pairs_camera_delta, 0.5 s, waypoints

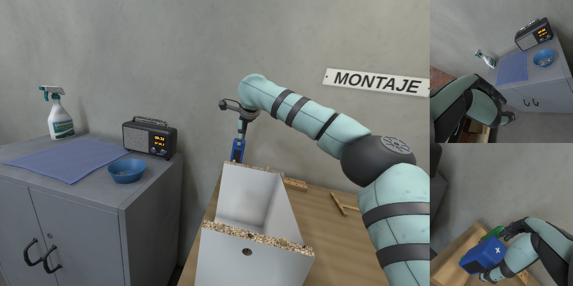R 89 -10 592, -12 93 35, 21 -32 93, 66, tips 13 1 105, 17 79 105, 3 79 105. L -368 -84 172, -12 93 34, 45 36 -82, 9, tips 12 -24 105, 13 -54 105, 5 -37 62. Base. Head -28 7. Camera 409, 12 -93 -34

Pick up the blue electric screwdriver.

R: position x=-7 y=+49 z=+18 grip=+1 thumb thumb_x=+0 thumb_y=-1 thumb_z=+0 index index_x=+0 index_y=+0 index_z=-1 middle middle_x=+0 middle_y=+0 middle_z=+0 | L: position x=+0 y=+0 z=+0 grip=+1 thumb thumb_x=+0 thumb_y=+0 thumb_z=+0 index index_x=+0 index_y=+0 index_z=+0 middle middle_x=+0 middle_y=+0 middle_z=+0 | base forward=+0 left=+0 turn_left=+0.0 | head pan=+0.1 tilt=+0.0
